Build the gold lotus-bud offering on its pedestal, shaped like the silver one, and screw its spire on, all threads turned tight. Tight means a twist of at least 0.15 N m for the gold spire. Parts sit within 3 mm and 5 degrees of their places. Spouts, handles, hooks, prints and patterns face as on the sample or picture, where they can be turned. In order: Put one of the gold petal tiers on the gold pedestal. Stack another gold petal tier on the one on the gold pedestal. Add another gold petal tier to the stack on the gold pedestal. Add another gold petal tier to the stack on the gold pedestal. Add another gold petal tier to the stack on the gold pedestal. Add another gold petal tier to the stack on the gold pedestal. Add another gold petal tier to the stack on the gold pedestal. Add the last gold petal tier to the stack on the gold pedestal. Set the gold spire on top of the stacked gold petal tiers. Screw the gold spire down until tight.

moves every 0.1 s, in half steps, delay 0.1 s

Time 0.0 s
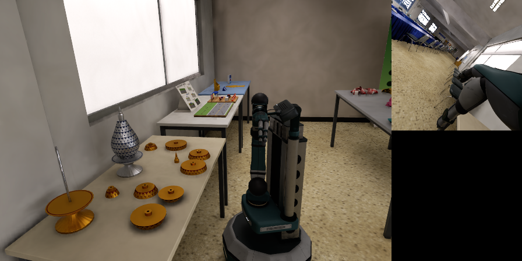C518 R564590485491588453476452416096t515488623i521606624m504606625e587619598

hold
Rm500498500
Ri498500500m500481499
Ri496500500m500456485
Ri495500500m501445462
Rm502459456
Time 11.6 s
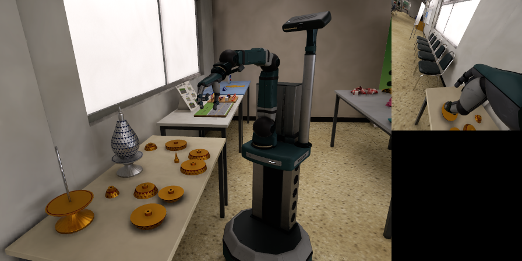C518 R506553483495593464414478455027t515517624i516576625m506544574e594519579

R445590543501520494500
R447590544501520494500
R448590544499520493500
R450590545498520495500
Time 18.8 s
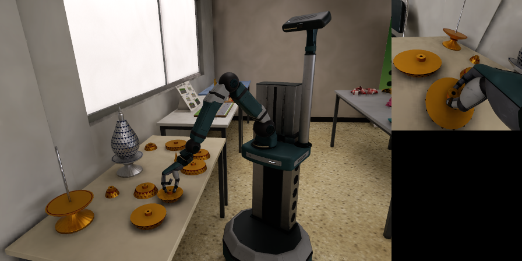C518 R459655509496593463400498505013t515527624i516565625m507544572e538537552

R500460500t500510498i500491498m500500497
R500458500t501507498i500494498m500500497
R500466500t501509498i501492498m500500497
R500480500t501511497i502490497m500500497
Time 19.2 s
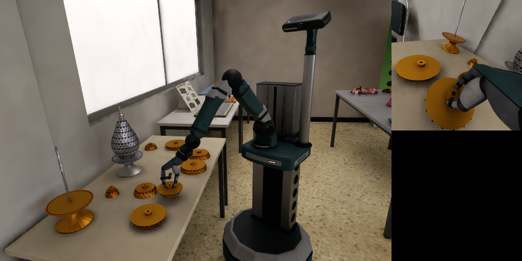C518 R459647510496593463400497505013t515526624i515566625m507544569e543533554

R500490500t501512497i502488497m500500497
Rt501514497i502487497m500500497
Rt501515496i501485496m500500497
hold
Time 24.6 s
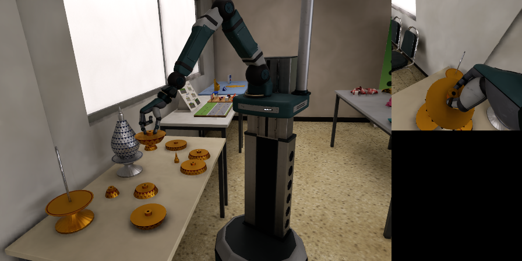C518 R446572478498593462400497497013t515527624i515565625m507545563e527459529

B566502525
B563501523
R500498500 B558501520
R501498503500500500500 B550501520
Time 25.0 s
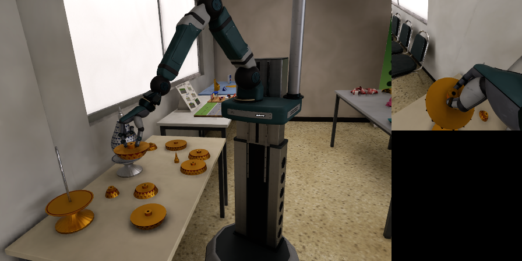C518 R435572448501593463401497490013t515527624i515565625m507545563e513459504

B541501517
R501498503 B529500511
B516500505
hold
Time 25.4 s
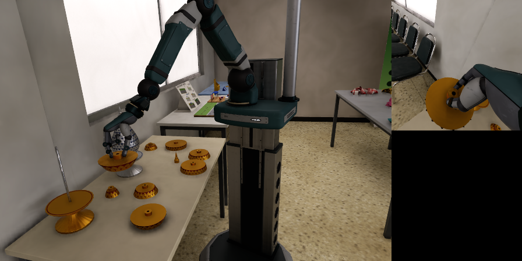C518 R431572433503593463401498487013t515527624i515565625m507545563e506459492

hold
hold
hold
R499500497
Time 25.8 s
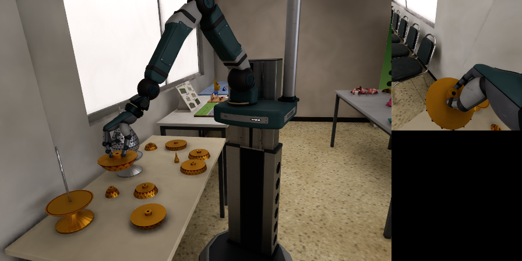C518 R431572433503593463401497487013t515527624i515565625m507545563e506459492

hold
hold
R490498507500502500500
R477496511500504500500
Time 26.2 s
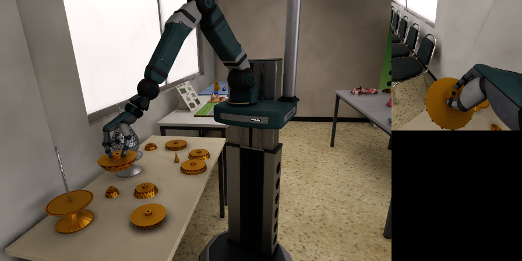C518 R431572433502593463401497487013t515527624i515565625m507545563e506459492

R461492522500508500500
R446486530500510500500
R429482540500514500500
R415480546500516500500
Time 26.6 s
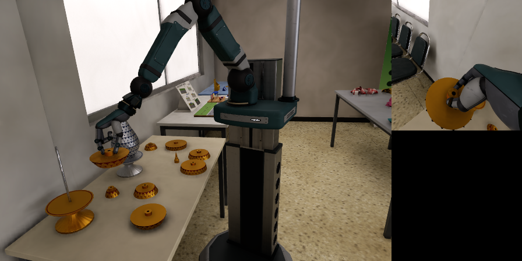C518 R420569439500593462400498494013t515527624i515565625m507545563e503460494

R408480552500516500500
R407480554500516500500
R406478556499516502500
R406480556499514502500
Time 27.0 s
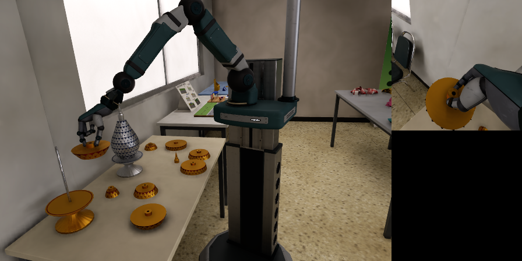C518 R400565449496593463400498506013t515527624i515565625m507545563e496464497

R406482556502514501500
R406486556500514500500
R407490558499514502500
R407496558499512502500
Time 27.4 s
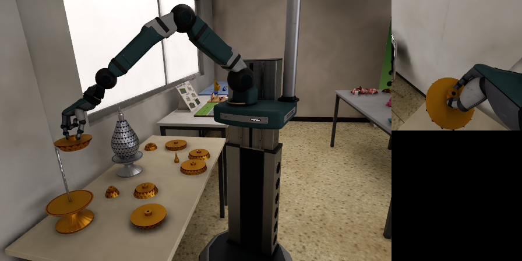C518 R381562460492593463401498516013t515527624i515565625m507545563e487471500

R411504554501512503500
R420510549499510502500
R435512540500508500500
R449512534500506500500
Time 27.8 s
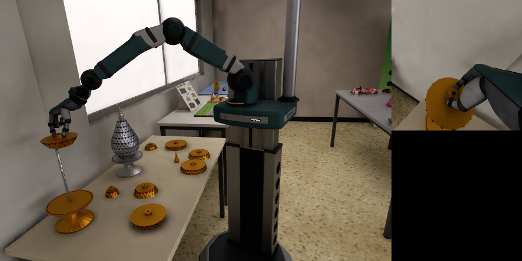C518 R364564470490593464403498523013t515527624i515565625m507545563e477482503

R466508522499504502500
R478504514
R490502508
hold
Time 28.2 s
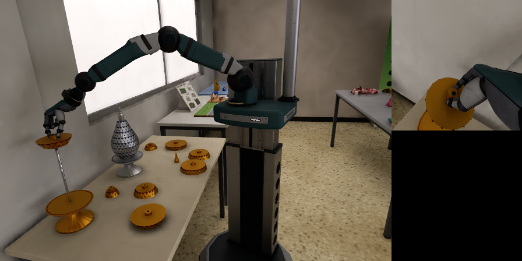C518 R358565474488593464403498525013t515527624i515565625m507545563e474486504

R499500502500500500500
hold
hold
hold
R500508500
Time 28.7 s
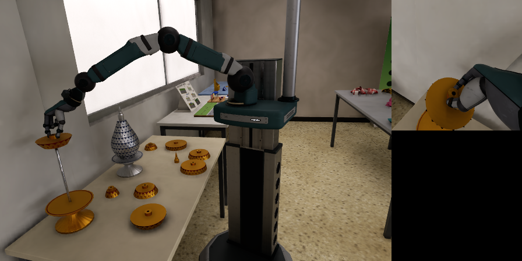C518 R358565474488593465403498525013t515527624i515565625m507545563e474486504

R498516499
R498522499
R498520499
R500518500
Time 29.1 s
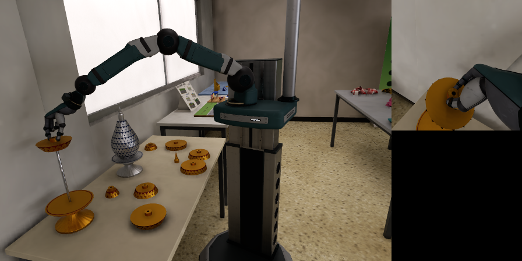C518 R358570474488593465403498525013t515527624i515565625m507545563e473489504

R502516501
R502512501
R500506500
hold
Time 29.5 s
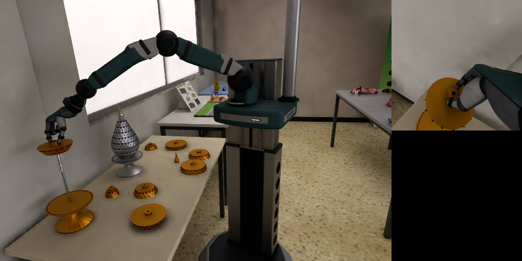C518 R358572474488593465403498525013t515527624i515565625m507545563e472490504

hold
hold
R500508500
R500520500
R500532500
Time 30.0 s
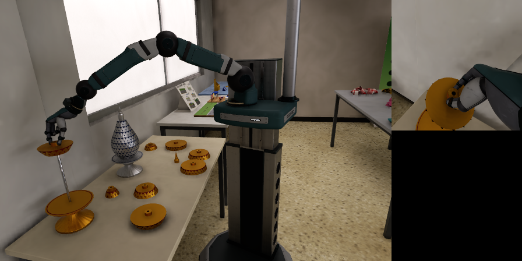C518 R358574474488593465403498525013t515527624i515565625m507545563e472491504

R500542500
R500554500t500513496i502487496
R500564500t499509498i501492498
R500576500t499507498i501493498
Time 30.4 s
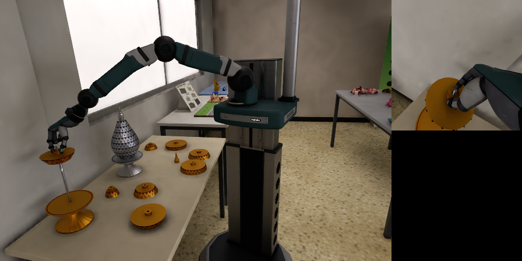C518 R358585474488593465403498525013t514527624i515565625m507545563e469496503

R502582501i501493499
R502586501t501507499
R500586500m500500501
R500586500
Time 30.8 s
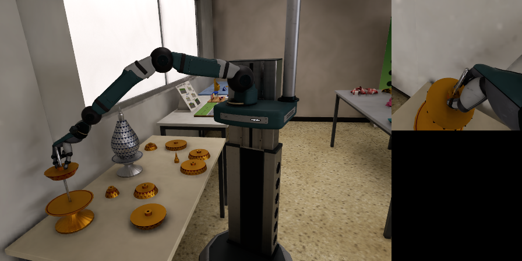C518 R358603474489593465403498525014t514526624i515566626m507545563e465508502

R500584500
R500578500
R502572501
R502562501
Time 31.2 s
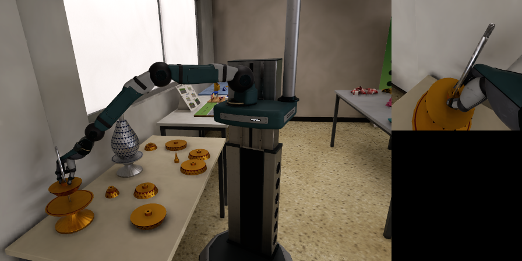C518 R358620474489593465403498525014t514527624i515566626m507545564e463521502

R500550500
R500536500
R500526500
R500518500
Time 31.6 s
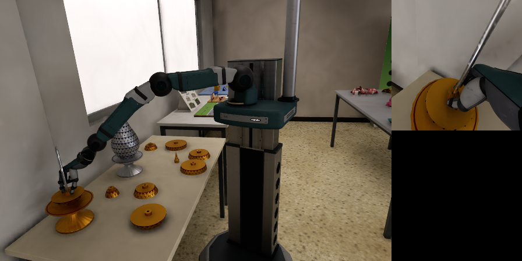C518 R358629474489593465403498525014t514527624i515566626m507545564e462529502

R500510500t501505499i501495499
R502506501t500502500i500498500
Rt500499500i500501500
Rt500497500i500503500
Rt500495500i500505500
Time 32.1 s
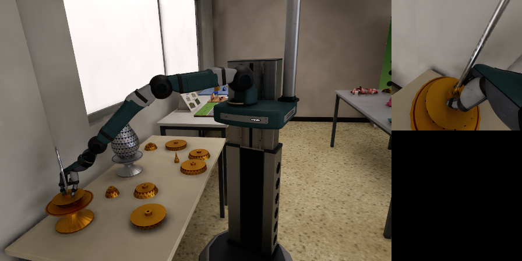C518 R358630474488593464403497525016t514526625i515568626m507545564e462531502

Rt500489500i500511499m500499505
Rt501488499i500508499m500500506
Rt501490499i500504499m499500506
Rt501496500m499500505
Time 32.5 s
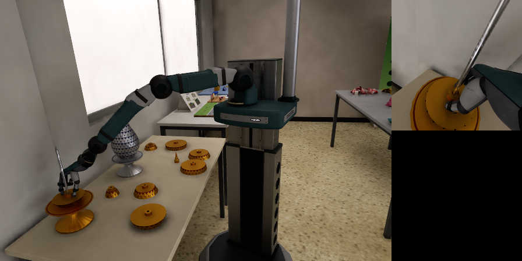C518 R358630474488593464403498525030t515515624i515577625m507544569e462531502

Rt500502500i500499500m500499504
Rt500504500m500499503
Rt500504500
Rm500500501
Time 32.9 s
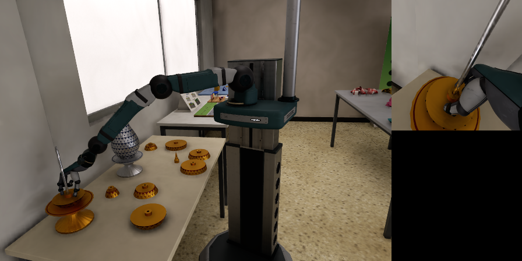C518 R358630474488593464403498525029t515515624i515576625m506543573e462531502

hold
hold
R502492505
R510482511500502500500
R526474521
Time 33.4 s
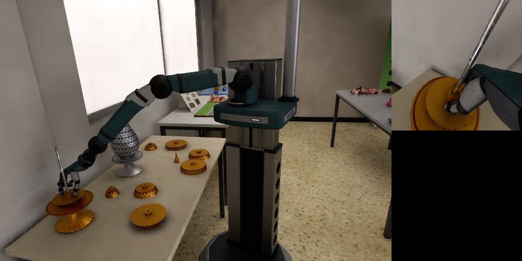C518 R358629474488593465403497526028t515517624i515576625m506543574e462528502

R542472528500504500500
R564478532
R585486531500502500500
R598500521
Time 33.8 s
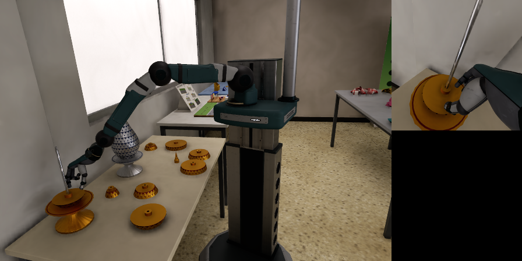C518 R369624480487593465404497528028t515517624i515576625m506543574e464511504

R601512510
R602522499501496498500
R600528494
R601532492501494498500
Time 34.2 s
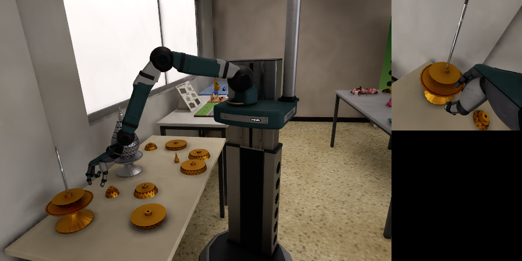C518 R390627482487593465404497527028t515517624i515576625m506543574e467502503

R600534489500494500500
R598536488500494500500
R598538488501494498500
R596538487501494498500
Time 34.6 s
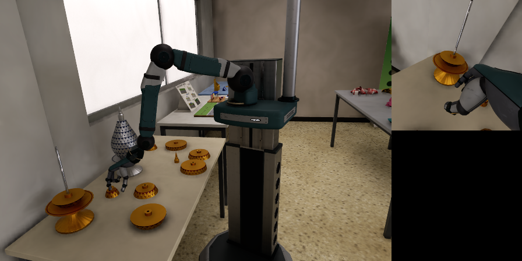C518 R411634481488593464403497523028t515517624i515576625m506543574e467502500

R595538485500492500500
R592536487500492500500
R582532490498494499500
R567526489498494499500
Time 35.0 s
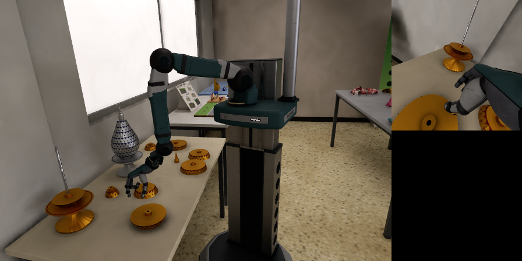C518 R431642478490593464402497517028t515517624i515576625m506543574e467508496

R553520491500494500500
R536514493
R522510495501498498500
R510506498
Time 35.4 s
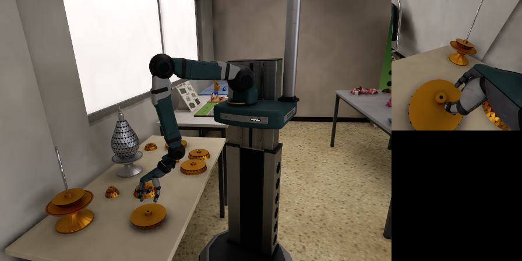C518 R441645477492593463401497514028t515517624i515576625m506543574e467511493

R504502500
R501500498500500500500
hold
hold
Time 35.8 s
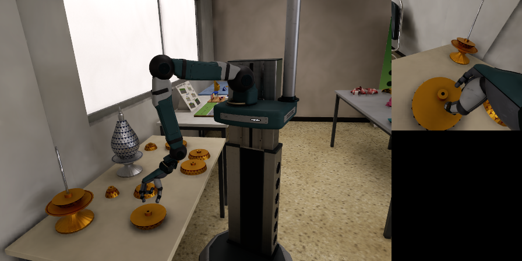C518 R442646477492593463401497514028t515517624i515576625m506543574e467511493

hold
R498504495
R495512487500498500500
R493520481500496500500
R492524479500496500500t500505500i500494500
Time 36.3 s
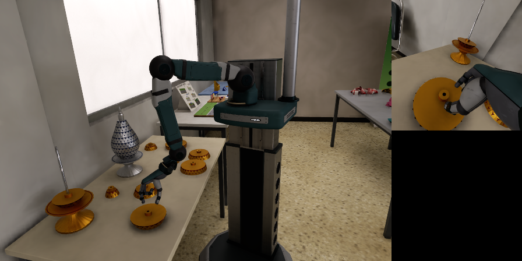C518 R441648475493593463401498513028t515517624i515576625m506543574e467514491

R491526481500496500500t500511500i500488500
R492528483500496500500t500511500i500488500
R496524489t500509500i500495500
R498518495t500502500i500497500
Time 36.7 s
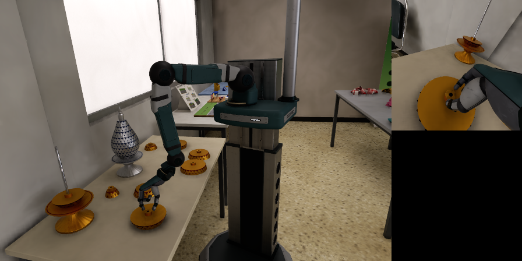C518 R440653471494593463401497510013t515527624i515566625m506543574e467519489

R501514498i501496499
Rt501506498i502490497m500500498
Rt501508498i502489497m500500497
R500502500t501510498i501489498m500500497
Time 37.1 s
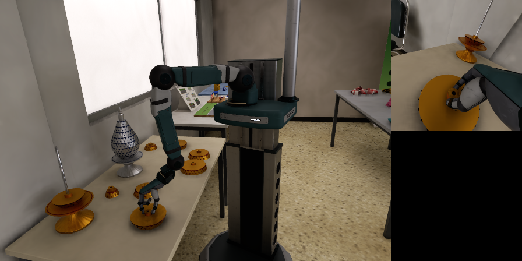C518 R440655470494593463401498510014t515526624i516566625m506544572e466520489

Rt501511497i501488497m500500497
Rt501512497i501487496m500500497
Rt501513497i502486496m500500497
R499490502t501514497i502485496m500500497
R497476501t502515496m500500497
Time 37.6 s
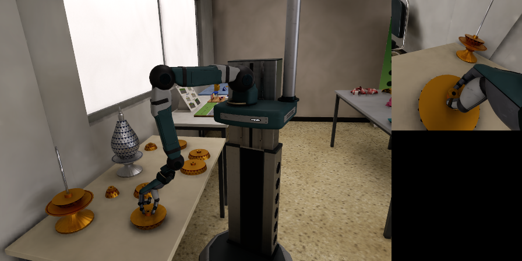C518 R440655470494593463401498510013t515526624i515565625m507544568e467520489

R488452501t502514497i502486496m500500497
R479434501500502500500t501509498i501491498m500500497
R468414503t500508498i501492498
R460404501500504500500t500510498i501490498m500501498
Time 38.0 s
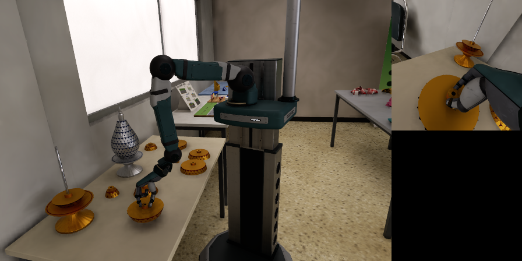C518 R435642471494593463401498511014t516526624i515565626m507544564e469507491

R453398502500504500500t501512498i502488497
R451398501500504500500t501513497i502487496
R450398503500504500500t501515496i502485495
R448400502500504500500t501516496i502484495
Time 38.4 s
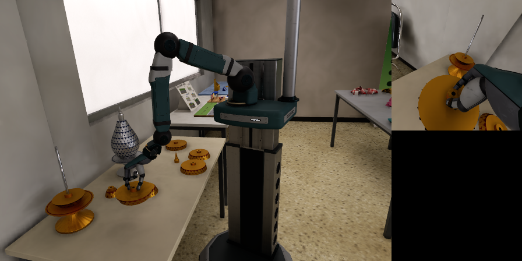C518 R425620471492593463401497514014t515526624i515565625m507545563e476487495

R446402502500504500500
R444402503500504500500
R444400503500504500500
R444400503
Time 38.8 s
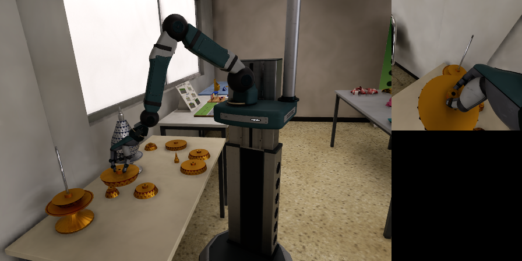C518 R414600472491593463401498517014t515526624i515565625m507545563e484474500

R444402503500504500500
R441404504
R439406503499504502500
R435406503
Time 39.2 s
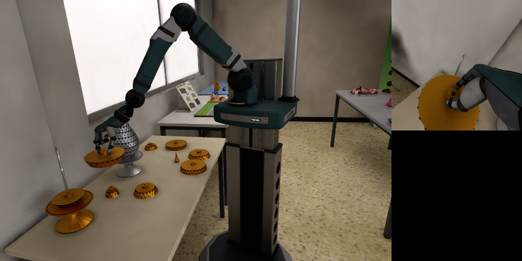C518 R401579472490593464402497519014t515526624i515565625m507545563e491466504

R428412502500504500500
R421422503500504500500
R410444504500504500500
R400466506500504500500
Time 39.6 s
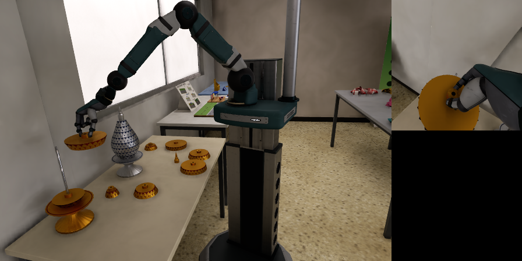C518 R385563473490593464403498522014t515526624i515565625m507545563e490467505

R398490506499504502500
R403504504499504502500
R419514504
R437518504499502502500
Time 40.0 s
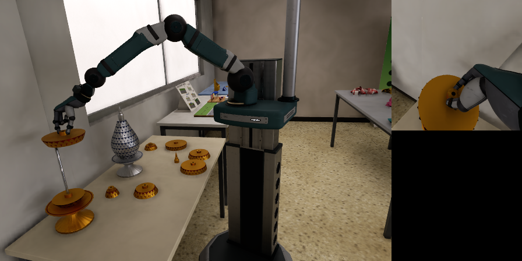C518 R365563473489593464403498525014t515526624i515565625m507545563e478480504

R459516503499502502500
R475510502
R488504501
R495500502
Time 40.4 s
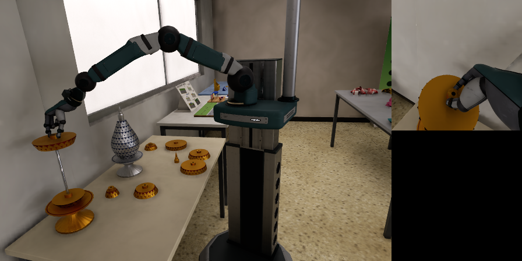C518 R358565474488593464403498526014t515526624i515565625m507545563e474486504

hold
hold
hold
R498508499
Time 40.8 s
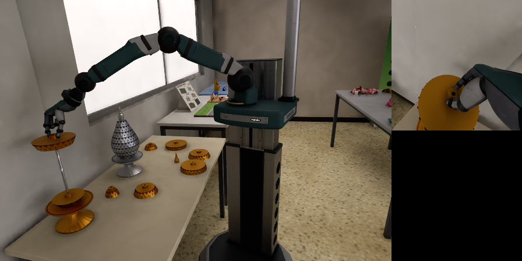C518 R358565474488593464403497526014t515526624i515565625m507545563e474486504

R498516499
R498520499
R500518500
R500518500
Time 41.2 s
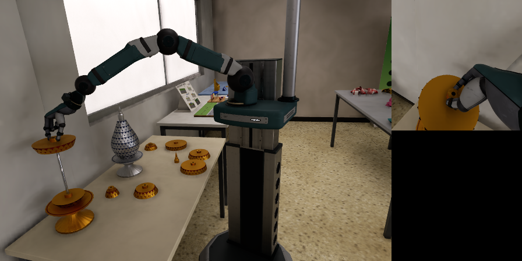C518 R358569474488593464403497526014t515526624i515565625m507545563e473488504

R500518500
R500522500
R500526500
R500536500
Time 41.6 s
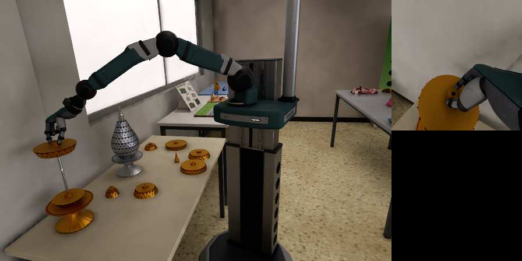C518 R358574474488593464403497526014t515526624i515565625m507545563e472491504

R500548500
R500562500
R500570500
R500578500
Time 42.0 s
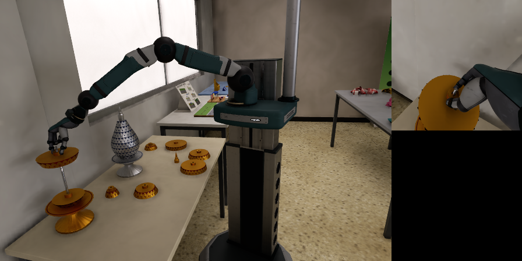C518 R358586474488593464403497526014t515526624i515565625m507545563e469497503

R500586500
R500588500
R500586500
R502580501
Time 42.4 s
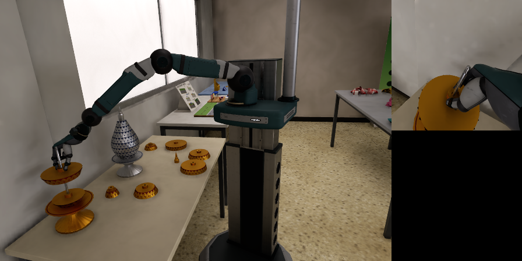C518 R358605474488593464403497526014t515526624i515565625m507545563e465509502

R500572500
R500562500
R502552501
R500538500
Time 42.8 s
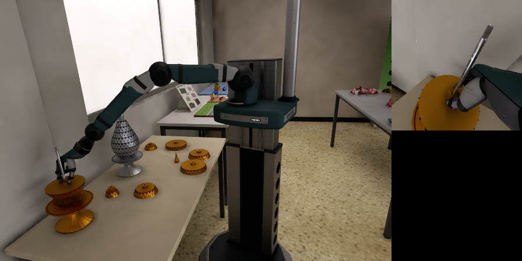C518 R358618474488593464403497526014t515526624i515565625m507545563e463520502

R500528500
R500518500
R500510500t501513497i502489497
R500504500t500504499i500496499
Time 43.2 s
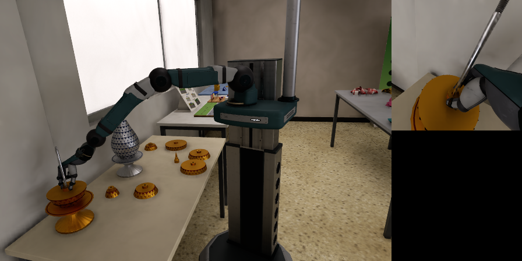C518 R358623474488593464403497526014t515526624i515565625m507545563e462524502

Rt500499500i500501500
Rt500497500i500503500
Rt500495500i500505500
Rt500490500i500512500m500499505
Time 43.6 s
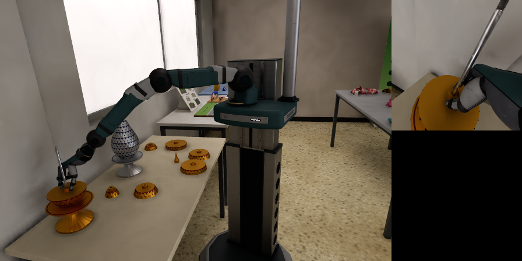C518 R358623474488593464403497526019t515523625i515568626m507545563e462524502

Rt500494500i500509500m500498507
Ri500505500m500498507
Rm500500506
Rt500501500
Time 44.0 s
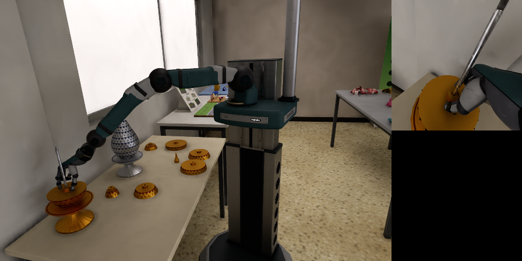C518 R358623474488593464403497526028t515517625i515577626m507542571e462524502

Rm500501503
hold
hold
R504490506
R509480513500502500500
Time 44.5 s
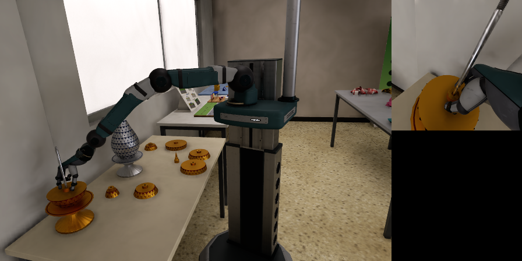C518 R358623474488593464403497526028t515517625i515577626m507543574e463523502

R520466523
R533456533500504500500
R549448547500506500500
R562446555501506498500
